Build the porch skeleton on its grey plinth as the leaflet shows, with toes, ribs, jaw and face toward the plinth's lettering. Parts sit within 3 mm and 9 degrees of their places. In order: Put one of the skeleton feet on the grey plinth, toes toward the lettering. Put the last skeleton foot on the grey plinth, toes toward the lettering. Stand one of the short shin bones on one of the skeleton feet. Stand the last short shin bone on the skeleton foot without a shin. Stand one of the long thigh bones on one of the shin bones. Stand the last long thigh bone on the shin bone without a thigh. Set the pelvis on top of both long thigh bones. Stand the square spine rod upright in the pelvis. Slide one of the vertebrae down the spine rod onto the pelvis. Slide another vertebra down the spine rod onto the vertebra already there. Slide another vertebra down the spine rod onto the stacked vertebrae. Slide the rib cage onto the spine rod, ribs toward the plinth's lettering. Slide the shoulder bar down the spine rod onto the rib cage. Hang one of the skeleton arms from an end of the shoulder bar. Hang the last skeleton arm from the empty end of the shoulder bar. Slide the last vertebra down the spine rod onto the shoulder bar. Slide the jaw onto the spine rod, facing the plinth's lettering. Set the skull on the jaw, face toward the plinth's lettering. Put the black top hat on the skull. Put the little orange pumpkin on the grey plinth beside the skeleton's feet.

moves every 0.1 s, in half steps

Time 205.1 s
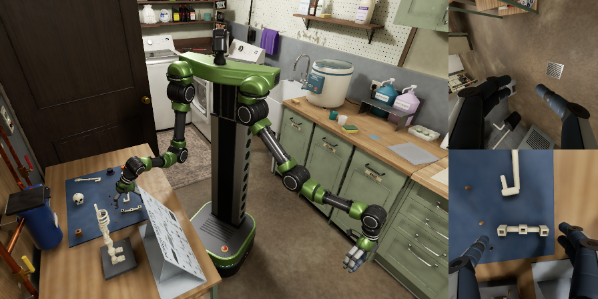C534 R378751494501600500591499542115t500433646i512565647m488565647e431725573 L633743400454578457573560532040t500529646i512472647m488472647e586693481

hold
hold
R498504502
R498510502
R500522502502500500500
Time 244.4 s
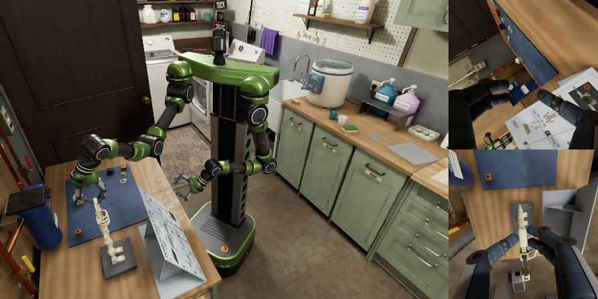C534 R375684433504600505587494550014t500484645i512514647m488514646e412671510 L439732502405529507519577440040t500529629i512472631m488472631e563722548

Ri500501500
Rt500500501i500503500m500503500
R500490502t500500501
R500476500t500499501
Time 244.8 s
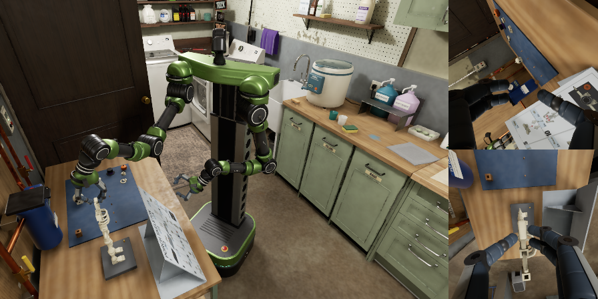C534 R375684432504600505587494550017t500482645i512517647m488517646e412670510 L439732502405529507519577440040t500529629i512472631m488472631e563722548

R500464500
R500456498
R500462500
R500476500
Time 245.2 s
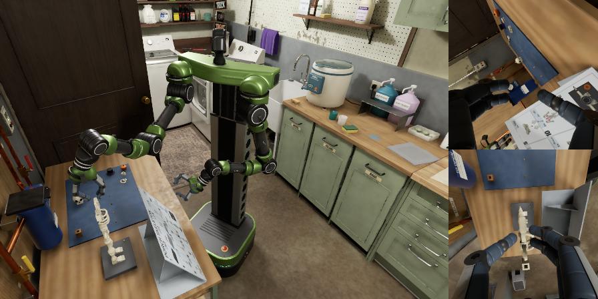C534 R375678432504600504587494550019t500482645i512518647m488518646e412666508 L439732502405529507519577440040t500529629i512472631m488472631e563722548

R502488502
hold
hold
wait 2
Rt500492503i500508502m500508502
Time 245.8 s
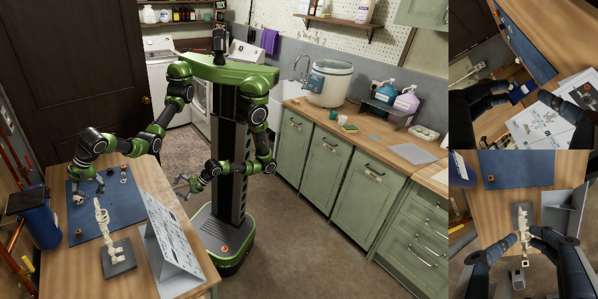C534 R375677432504600505587494550019t500481645i512518647m488518646e412665508 L439732502405529507519577440040t500529629i512472631m488472631e563722548

Rt500474506i500526505m500526505
Rt500459504i500545503m500543503
Rt500453498i500548498m500544499
Rt500466495i500535495m500533496
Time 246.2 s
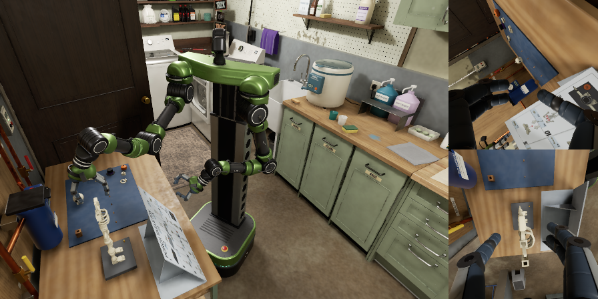C534 R375677432504600505587494550093t500445651i512556651m488554651e412665508 L439732502405529507519577440040t500529629i512472631m488472631e563722548

Rt500480495m500520495
Rm500510497
hold
R498500504t500503500i500497500m500497500
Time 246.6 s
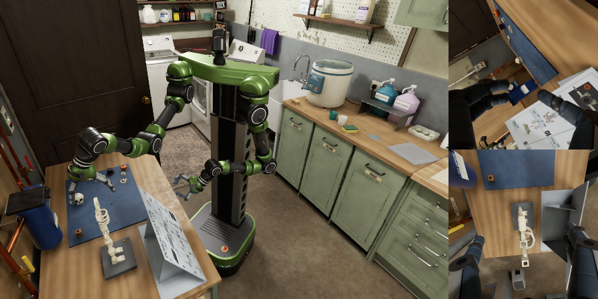C534 R375677432504600505587494550126t500425646i512574647m488573647e412665508 L439732502405529507519577440040t500529629i512472631m488472631e563722548

R496502510500502498500t500512500i500488500m500488500
R491508518500506500500m500488500
R481516533500514500500t500510499i500490499m500489499
R471526549500522500500t500510499i500490499m500489499
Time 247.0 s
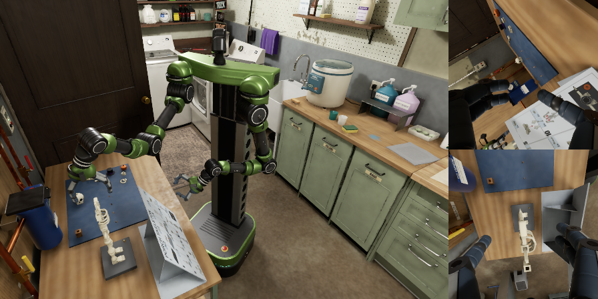C534 R373679435505600504589494546105t500438646i512560647m488559647e411667509 L439732502405529507519577440040t500529629i512472631m488472631e563722548

R460538567500530500500t500511500i500490500m500489500
R450546581500536502500t500512500i500489500m500488500
R445552592502538502500t500512499i500488499m500487496
R443554598502540502500t500512495i500489496m500488493
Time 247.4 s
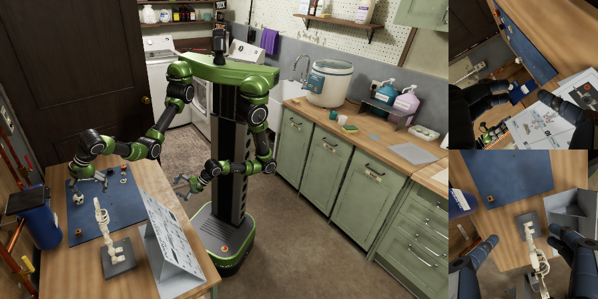C534 R365687448505600503596494527076t500452645i512547646m488544645e408677515 L439732502405529507519577440040t500529629i512472631m488472631e563722548

R443556598502542502500t500512490i500488491m500487487
R441556598502544502500t500513485i500486485m500488487
R441556598502544502500t500512488i500488488m500489491
R441556598500542502500t500511493i500490492m500489496
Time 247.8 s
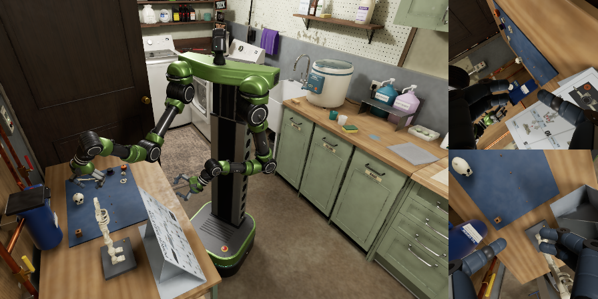C534 R355696464505600502600495502045t500468631i512531632m488529631e404688524 L439732502405529507519577440040t500529629i512472631m488472631e563722548

R443556600500542502500t500510497i500490497m500490499
R443556600500542502500t500506499i500494499m500494499
R443556598502542502500t500506500i500495500m500495500
R443556598502542502500t500502499i500499499m500499499
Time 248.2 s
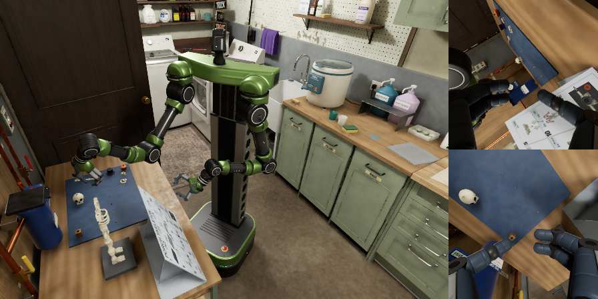C534 R345706480504600501598496478029t500476630i512523631m488521631e401696533 L438732502405529507519577440040t500529629i512472631m488472631e563722548

R441556598502544502500t500506497i500495498m500495498
R441556598502544502500t500502499i500498499m500498499
R441556598500544502500t500506498i500495499m500496499
R443556598500542502500t500499501i500500501m500500501
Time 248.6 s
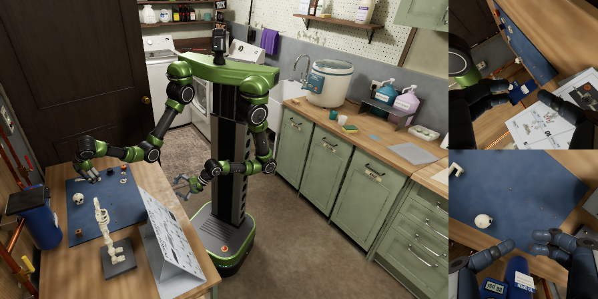C534 R335715496504600500589497454021t500481628i512520629m488518629e398702542 L438732502405529507519577440040t500529629i512472631m488472631e563722548

R443556598500542502500t500503499i500497500m500498500
R443554598502542502500t500498502i500501501m500502501
R443556598502542502500
R443554596502542502500
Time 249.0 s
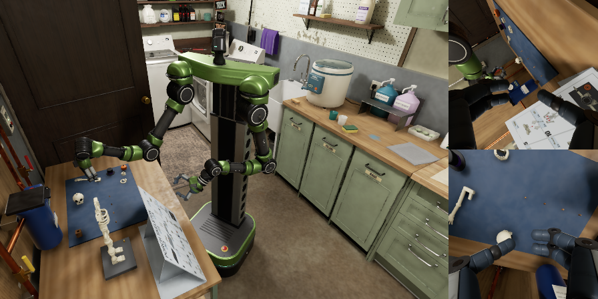C534 R325725512503600500575498434023t500480629i512520630m488519630e395705551 L438732502405529507519577440040t500529629i512472631m488472631e563722548

R443556596500542502500
R443556598500544502500t500499500
R443556598500544502500
R443554598500542502500
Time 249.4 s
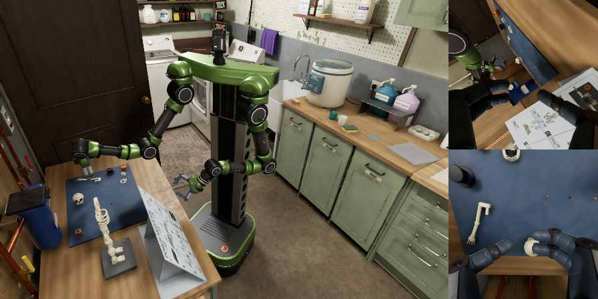C534 R315735528503600499557498418024t500479629i512520630m488520630e392707558 L438732502405529507519577440040t500529629i512472631m488472631e563722548

R443554598502542502500
R443554596502542502500
R445556594502542504500
R449558589500540504500
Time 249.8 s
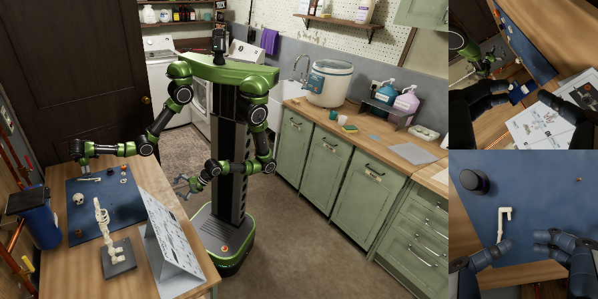C534 R305744543501600500535499407024t500479629i512520630m488520630e387706564 L438732502405529507519577440040t500529629i512472631m488472631e563722548

R454560579500534502500
R464560567500528502500
R473548547500520502500
R485534530500514502500
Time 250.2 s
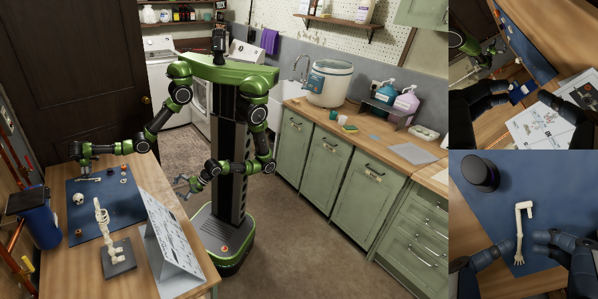C534 R298754554501600499520499402024t500479629i512520630m488520630e382704568 L438732502405529507519577440040t500529629i512472631m488472631e563722548

R494518514
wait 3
R502498502
hold
hold
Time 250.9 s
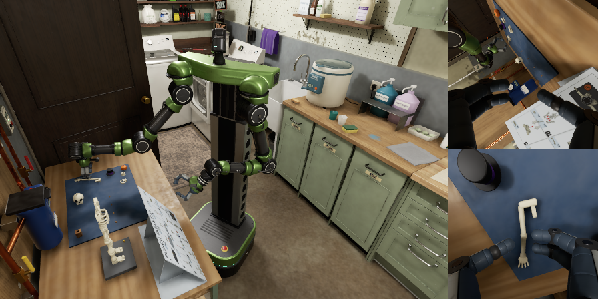C534 R298756555500600499518499402024t500479629i512520630m488520630e382703569 L438732502405529507519577440040t500529629i512472631m488472631e563722548

hold
R504496500
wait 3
R504502500
R504510500
R504524500
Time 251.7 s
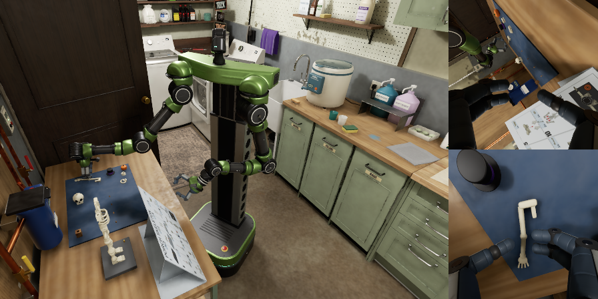C534 R298756555500600499518499402024t500479629i512520630m488520630e382704569 L438732502405529507519577440040t500529629i512472631m488472631e563722548

R506534500498500502500
R504542500
R504542500t500504500i500496500m500496500
R502534500t500505500i500495500m500495500
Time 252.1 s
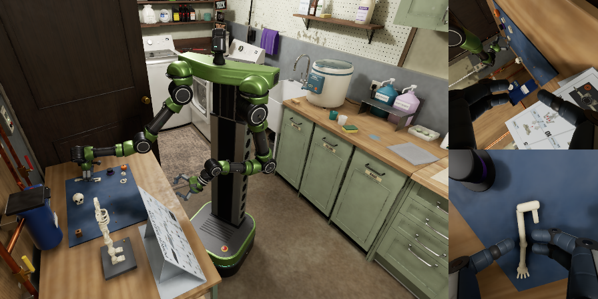C534 R298763555500600498519499402024t500479629i512520630m488519630e383704569 L438732502405529507519577440040t500529629i512472631m488472631e563722548

R502524500
Rt500505500i500495500m500495500
Rt500505500i500495500m500495500
hold
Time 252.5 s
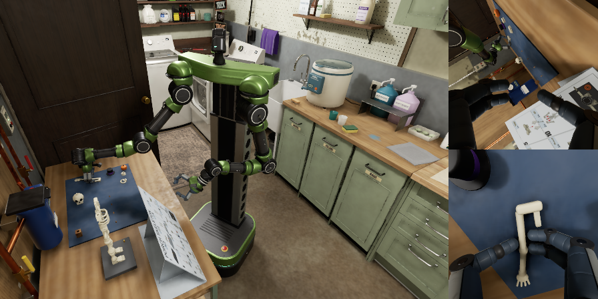C534 R298766555499600498518499402012t500485629i512514630m488513630e382704569 L438732502405529507519577440040t500529629i512472631m488472631e562722548

Rt500505500i500495500m500495500 L502500500
Rt500500501i500495500m500501500
Rt500499500i500495500m500501500
Rt500502498i500499499m500498499
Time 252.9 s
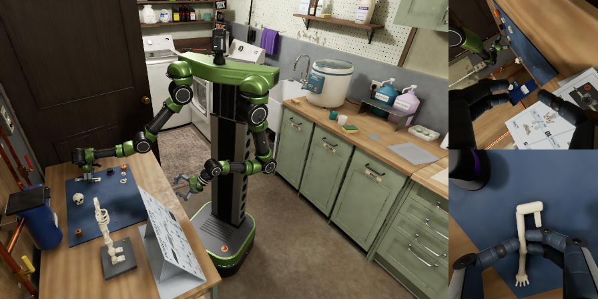C534 R298766555499600498518499402008t500486630i512510631m488512631e382704569 L438732502405529507519577440040t500529629i512472631m488472631e562722548

Rt500507495i500497497m500494497
R502494500t500512493i500495496m500491496
R504484500i500494496
R504470500
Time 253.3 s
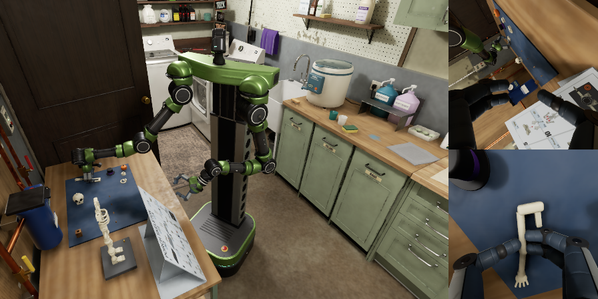C534 R298765554500600498518498402004t500489628i512510630m488511630e383704569 L438732502405529507519577440040t500529629i512472631m488472631e562722548

R502460500t500508495i500493496
R502460502m500492496
R502468502t500508496
R502480502
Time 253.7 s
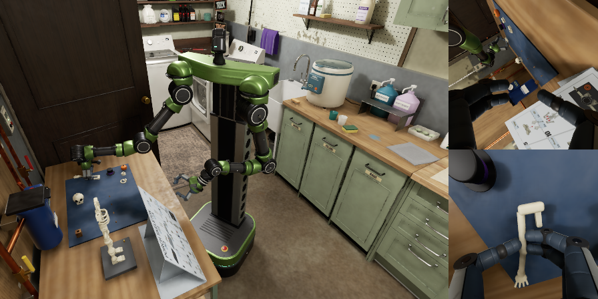C534 R299760555499600498518498402004t500489628i512510630m488510630e383704569 L438732502405529507519577440040t500529629i512472631m488472631e562722548

hold
R502494500
hold
hold
hold
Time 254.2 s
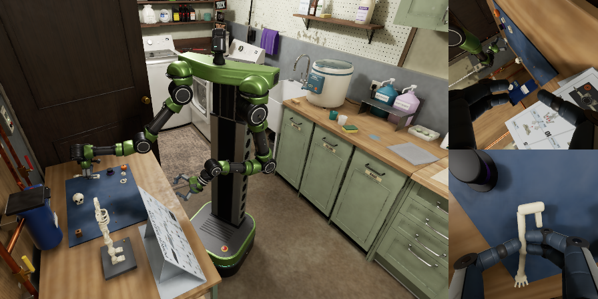C534 R298759555500600498518498402004t500489628i512510630m488510630e383704569 L438732502405529507519577440040t500529629i512472631m488472631e562722548

R502488500e498490500 L502490500e498492498
R502472500e500474500 L502474500e498476498
R502454500e500458500 L502454502e498460498
R502438502e500448500 L504440502e498450498
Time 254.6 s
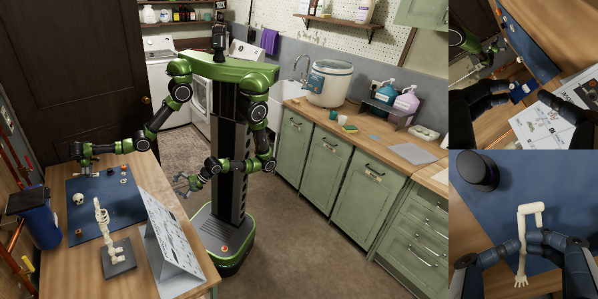C534 R298754554500600498518498402004t500489628i512510630m488510630e383701569 L438727502405529507519577440040t500529629i512472631m488472631e562719548

R504434502e500446500 L504436502e496448498
R502436502e498446500 L502438500e496448498
R502442500e498446498 L502442500e496448498
R502446500e498446498 L502446500e498448498
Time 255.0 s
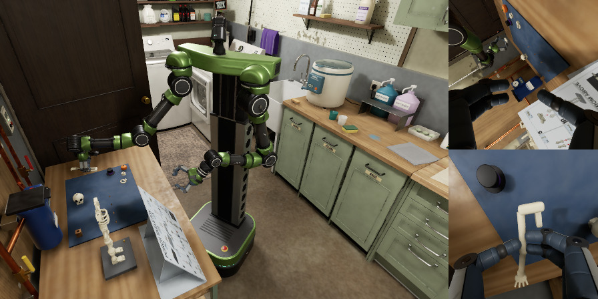C534 R298744555500600498518498402004t500489628i512510630m488510630e383692569 L438717502405529507519577440040t500529629i512472631m488472631e562711548

R502452500e500446500 L502454500e500446500
R502464500e500452500 L504468502e502452502
hold
hold
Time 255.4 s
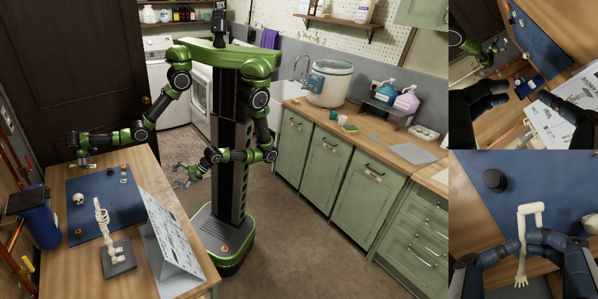C534 R298739555499600498518498402004t500489628i512510630m488510630e383685569 L438712502405529507519577440040t500529629i512472631m488472631e562703548

L502496500
hold
hold
hold
R504496502
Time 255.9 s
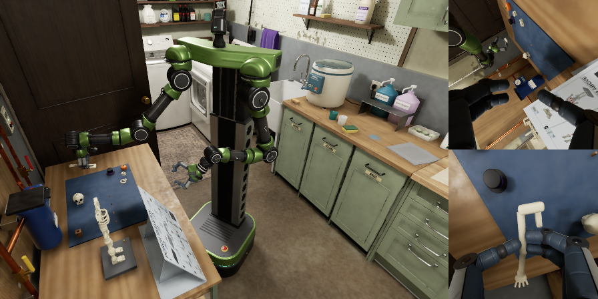C534 R298739554500600498518498402004t500489628i512510630m488510630e383684569 L438712502405529507519577440040t500529629i512472631m488472631e562702548

R504488502e500490500 L504490502e500490500
R504472502e500474500 L504474502e500474500
R502454500e498456500 L502454500e498458498
R502438500e498446498 L502440500e496450498
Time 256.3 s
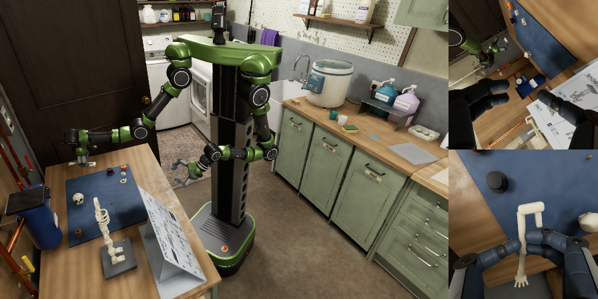C534 R298734555500600498518498402004t500489628i512510630m488510630e383681569 L438707502405529507519577440040t500529629i512472631m488472631e562699548

R502430500e498444498 L502432500e494448496
R502434500e498444498 L504436502e496448498
R504442500t500508496i500492496m500492495e500446500 L504444502e498448498
R504446500e500446500 L502448502e498448500
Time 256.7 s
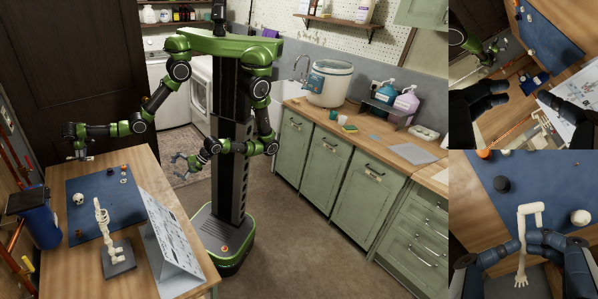C534 R298724554500600498518498402004t500489628i512510630m488510630e383672569 L438697502405529507519577440040t500529629i512472631m488472631e562690548

R504452502e500446500 L502454500e500446500
R502466502e500454500 L502468500e502454500
hold
hold
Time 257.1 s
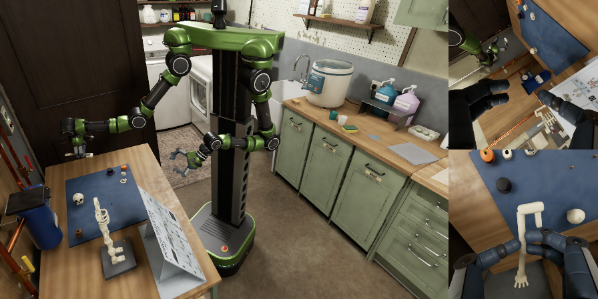C534 R298719555499600498518498402004t500489628i512510630m488510630e383665569 L438692502405529507519577440040t500529629i512472631m488472631e562683548

hold
hold
R502494500 L504494500
R504484500e498488498 L504486502e498490500
R504468500e500472498 L504470502e498474500
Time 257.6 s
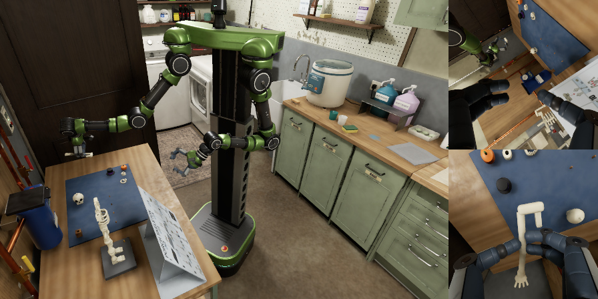C534 R298718554500600498518498402004t500489628i512510630m488510630e383664569 L438691502405529507519577440040t500529629i512472631m488472631e562682548

R504450500e500456500 L504454502e498458498
R504438502e498448500 L504438500e496450498
R502434502e498444500 L502434500e496448498
R502436502e498444500 L502438500e496448498
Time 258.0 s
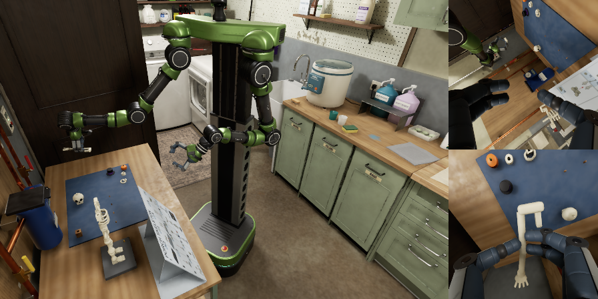C534 R298708555500600498518498402004t500489628i512510630m488510630e383657569 L438681502405529507519577440040t500529629i512472631m488472631e562675548

R502440500e498444498 L502444502e498448498
R502444500e498446498 L504446502e498448498
R502452500e500446498 L504454502e500448500
R504468500e500454500 L504468500e502454502
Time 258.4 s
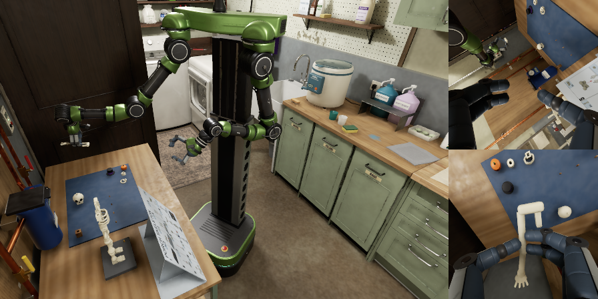C534 R298700554500600498518499402004t500489628i512510630m488510630e383648569 L438673502405529507519577440040t500529629i512472631m488472631e562666548

hold
hold
hold
hold
R512498492496500498500 L492506502498496500500
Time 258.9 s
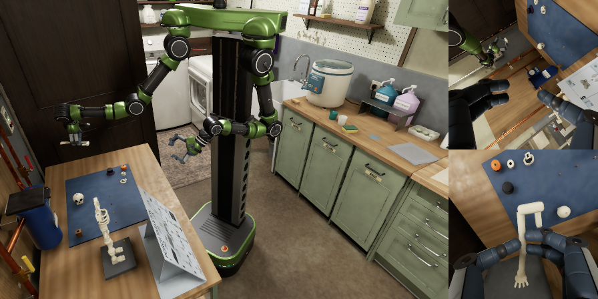C534 R298699554500600498518498402004t500489628i512510630m488510630e383644569 L438672502405529507519577440040t500529629i512472631m488472631e562662548

R527502481492498496500 L480518503494492502500t500497499i500503499m500503499
R553510458482496493500 L458538503490484504500t500497500i500503500m500503500
R574516436474492487500 L438558504484476506500t500497499i500503499m500503499
R596522417466490483500 L418576506480468509500t500499501i500501501m500501501
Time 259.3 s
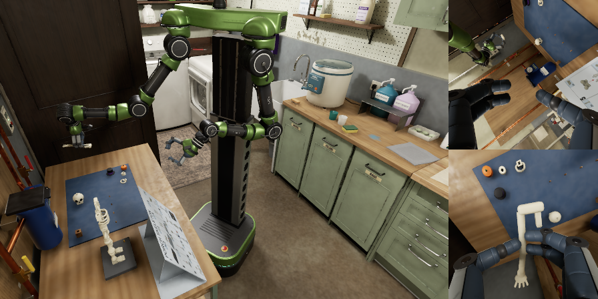C534 R305701548503599490520490403004t500489628i512510630m488510630e387648569 L432678502404528499523575438035t500527629i512475630m488474630e562663543

R609526405461488481500 L402588509474462511500t500497499i500503499m500503499
R617530399457488479500 L392594509472460513500t500500501i500500501m500500501
R619530397457488477500 L386596509472458513500
R619530397455488477500 L384598509472458513500
